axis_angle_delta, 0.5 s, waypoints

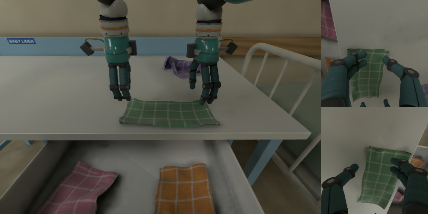R 577 -113 855, -1 -2 -100, -97 -22 1, 74, tips 0 -46 146, 12 45 147, -12 45 147. L 564 100 864, 8 0 -100, 100 0 8, 35, tips 0 27 146, 12 -25 146, -12 -25 147. Base. Head 0 34. Camera 196 0 1058, 83 0 -56, 0 -100 0

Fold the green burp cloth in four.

right position: -1.3 3.3 0.6; rotation: 0.00 0.01 1.00 32.6; gripper: 12.6; thumb: 0.0 -2.9 0.0; index: 0.0 3.0 -0.1; middle: 0.0 3.0 -0.1
left position: -5.2 3.4 2.6; rotation: -0.01 -1.00 0.00 10.9; gripper: 3.4; thumb: 0.0 0.0 0.0; index: 0.0 0.1 0.0; middle: 0.0 0.0 0.0
